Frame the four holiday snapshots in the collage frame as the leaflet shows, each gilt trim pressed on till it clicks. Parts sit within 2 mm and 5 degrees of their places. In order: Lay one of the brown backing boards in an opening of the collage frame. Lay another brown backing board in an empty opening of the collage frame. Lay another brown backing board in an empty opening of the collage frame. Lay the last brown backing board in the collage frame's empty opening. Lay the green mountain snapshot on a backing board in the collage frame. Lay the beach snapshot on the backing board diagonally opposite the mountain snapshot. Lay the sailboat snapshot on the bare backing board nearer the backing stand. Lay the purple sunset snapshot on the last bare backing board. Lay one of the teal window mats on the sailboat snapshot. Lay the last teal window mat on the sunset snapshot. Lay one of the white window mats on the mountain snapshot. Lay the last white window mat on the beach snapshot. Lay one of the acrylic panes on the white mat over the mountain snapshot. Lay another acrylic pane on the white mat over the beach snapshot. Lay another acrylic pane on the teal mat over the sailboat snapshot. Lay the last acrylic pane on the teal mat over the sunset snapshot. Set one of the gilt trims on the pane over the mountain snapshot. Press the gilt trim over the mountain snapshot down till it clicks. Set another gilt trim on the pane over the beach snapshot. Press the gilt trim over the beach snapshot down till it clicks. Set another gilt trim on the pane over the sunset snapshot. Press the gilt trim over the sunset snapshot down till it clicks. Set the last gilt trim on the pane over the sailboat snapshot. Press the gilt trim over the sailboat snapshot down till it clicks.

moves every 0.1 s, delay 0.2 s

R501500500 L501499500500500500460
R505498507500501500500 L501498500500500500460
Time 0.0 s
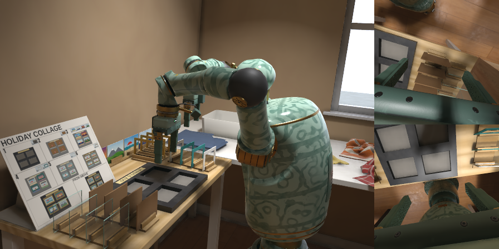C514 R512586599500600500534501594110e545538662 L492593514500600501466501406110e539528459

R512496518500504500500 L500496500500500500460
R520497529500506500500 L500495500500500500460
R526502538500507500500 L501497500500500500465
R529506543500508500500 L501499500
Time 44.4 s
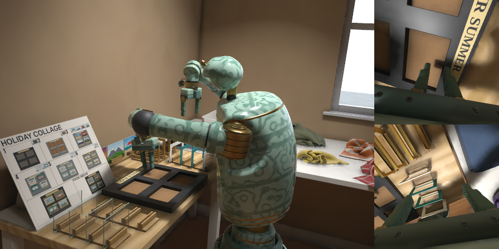C514 R511596686500600500565500576083e562574727 L471641616519598491411521540026e470576551

R451514481500522501460 L511478447501500502500
R450515481500523502489 L511477446501500502500
R450515481500523502500 L511477445501500502500
R450515481500523502500 L511478445500500502500
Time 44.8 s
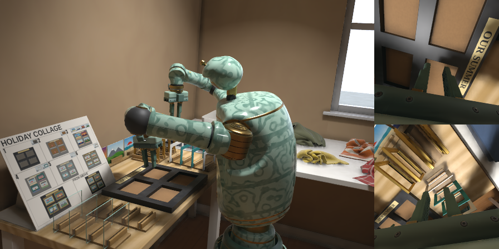C514 R491601678500600500585500553026e546566724 L474632595515599494410517541026e468569530

R450515481500523502500 L511478445500500502500
R450515481500523502500 L511477446500500502500
R450515481500523502500 L511477445501500502500
R450515481500523502500 L511477445500501502500
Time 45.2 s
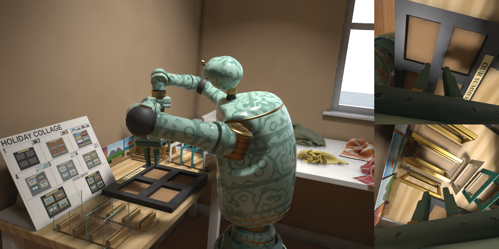C514 R471607671499600500597500523026e528563717 L478623573511599495409512541026e473563506

R451515481500523502500e461512473 L511478445500500502500
R450514482500522502500e463512470 L511478445500500502500
R450515482500522502500 L511478445500500502500
R452514482500522502500 L511477445500500502500
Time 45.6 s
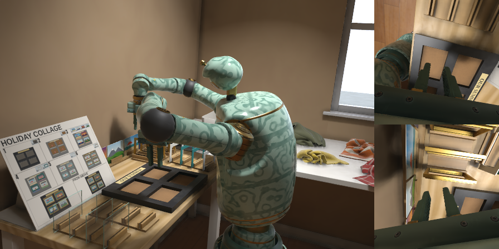C514 R450613663499600501600501490026e510566707 L482614550507600497409508541026e486560483

R459512484500519502500 L511477445500500502500
R468509488501515502500 L511478444500500502500
R482505494501509502500 L511478445500500502500
R493501498 L511478446500500502500
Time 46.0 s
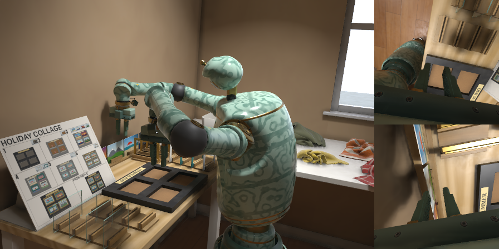C514 R431619656498600501593502462026e497569692 L486605528504600499409504541026e507563463

L510481454
L508486464499500501500
L505492480
hold
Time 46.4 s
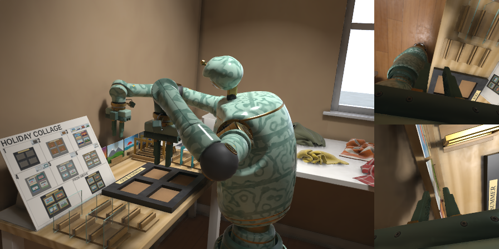C514 R428620655497600502590503457026e494570688 L490597507500600501409500541026e525573454

L501499499
hold
L500499500500500500500
L500499500
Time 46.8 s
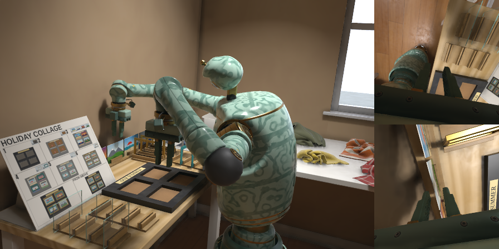C514 R428620655497600502590504458026e494570688 L491596504500600500409500542026e528576453

R501501501
R503508507
R505515512499501500500
R505521512
R504522508
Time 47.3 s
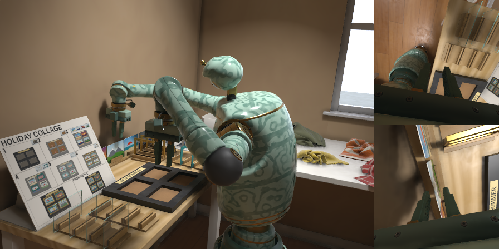C514 R429621656497600502590504458026e494571689 L491596504500600500409500542026e528576453

R502522504
R500519501
R500512500
hold
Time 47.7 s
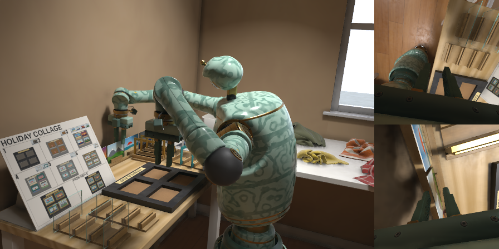C514 R430630660497600501590503457026e496576692 L491596504500600500409500542026e528576453

hold
R501499500500500501474
hold
R500499500
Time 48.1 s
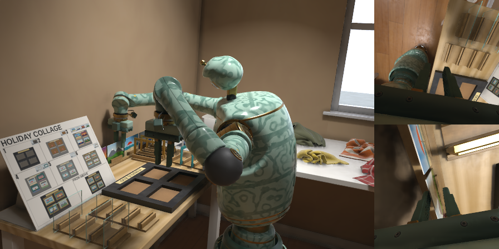C514 R430634660497600501590503457026e496578692 L491596504500600500409500542026e528576453

hold
R501497500
R501484500
R503470499
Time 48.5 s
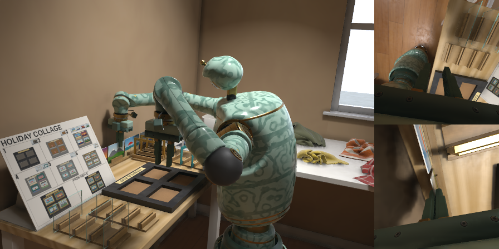C514 R430634660496600501590504457001e496578693 L491596504500600500409500542026e528576453

R508464494500500499500
R514468488499500497500
R526483475498499495500
R538497464498499493500
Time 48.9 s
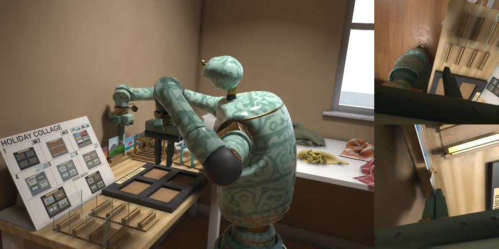C514 R431624659496600501590504457001e497573693 L491596504500600500409500542026e528576453

R544504459498499491500
R544505458498500491500
R544506458498500491500
R544506458497499491500e493515493
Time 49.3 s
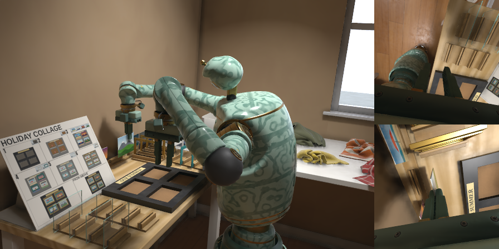C514 R445620646505600499591495458001e497571693 L491596504500600500409500542026e528576453

R545505458497499491500
R545505458497500491500
R545505458498500491500
R546505459497499491500
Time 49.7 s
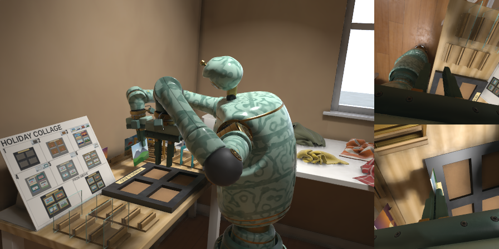C514 R463623629517598496590483459001e494575690 L491596504500600500409500542026e528576453

R548505462497499491500 L501500500
R551504466497500491500
R554504472497500491500
R555505478498499492500
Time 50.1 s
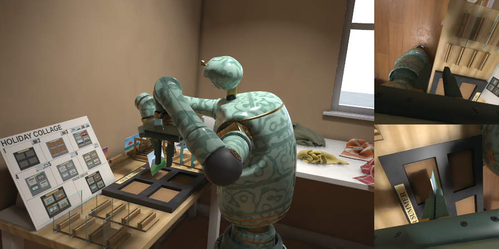C514 R481625612529596493587471461001e490582683 L491596504500600500409500542026e528576453

R550504485498499493500
R540502491498500494500e501523493
R523501495
hold
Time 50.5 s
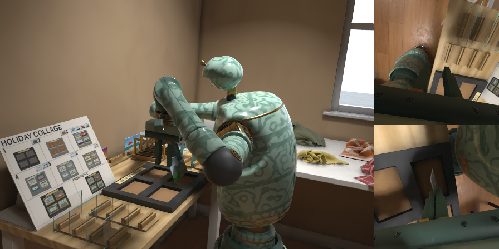C514 R503627602539592491584461462001e488591678 L491596504500600500409500542026e528576453

hold
hold
R501500507
R501501512499501499500
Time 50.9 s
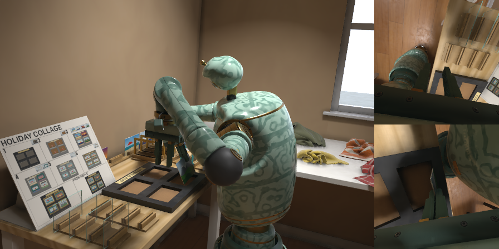C514 R509627601542590490583458462001e489595677 L491596504500600500409500542026e528576453

R501501510
hold
hold
hold
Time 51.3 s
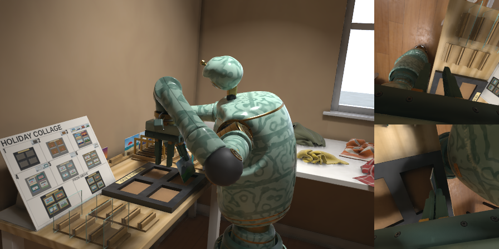C514 R509628605542590488582457462001e490596681 L491596504500600500409500542026e528576453

R501503500500499500500
R501506500
R501507498501499501500
R500507497
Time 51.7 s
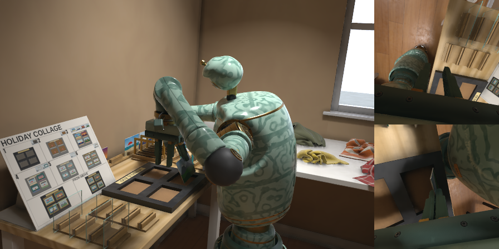C514 R509628605542590489582457463001e490596680 L491596504500600500409500542026e528576453

R501505497
R502505498499501500500
R503507499497502501500
R505509500496503502500
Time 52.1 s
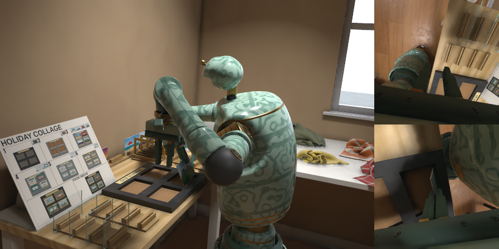C514 R509630604542590489583457463001e490596680 L491596504500600500409500542026e528576453

R505509501497502502500
R504508501498502501525
R503506500
R502503500
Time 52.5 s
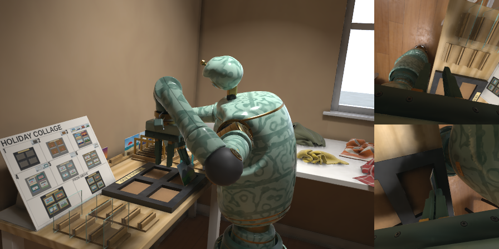C514 R510632604539590483582457463001e493600683 L491596504500600500409500542026e528576453

hold
R499500500500500501500
R492502496502500504500
R485505494503500506500
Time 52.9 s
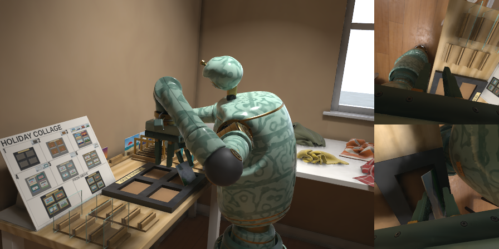C514 R511634604539590482582457463026e493601684 L491596504500600500409500542026e528576453

R481508498503500506500
R482511504502500505500
R486513506502500505500
R491514504502500506500
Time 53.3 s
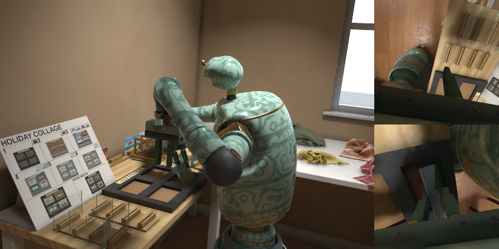C514 R505636603533593485585463462026e492599682 L491596504500600500409500542026e528576453

R494515503503500506500
R495515503503500506500
R492509504502500506500
R489503505502500506500
